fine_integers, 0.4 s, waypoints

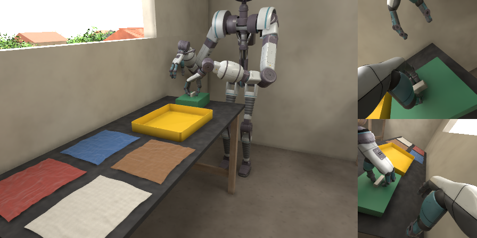R 441 -375 207, 0 0 -100, 100 -9 0, 102, tips 21 -3 153, 30 119 155, 5 119 155. L 539 -186 95, 3 -1 -100, -12 99 -1, 35, tips 21 -31 152, 30 -87 154, 6 -86 154. Base. Camera 2142 700 565, -79 -50 -35, -53 85 -3
44121,-37516,20667,-23176,-21178,-10,10183,2109,-339,15339,3009,11907,15479,543,11862,15461,53861,-18608,9505,-1804,31056,-197,3475,2145,-3125,15220,3016,-8721,15415,561,-8559,15388,0,0,0

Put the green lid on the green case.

44126,-37506,20631,-23173,-21174,-2,10189,2128,-282,15347,3002,11899,15474,548,11883,15461,53861,-18608,10105,-1800,31059,-184,5051,2099,-1829,15366,2934,-9051,15412,559,-8984,15459,19,43,0
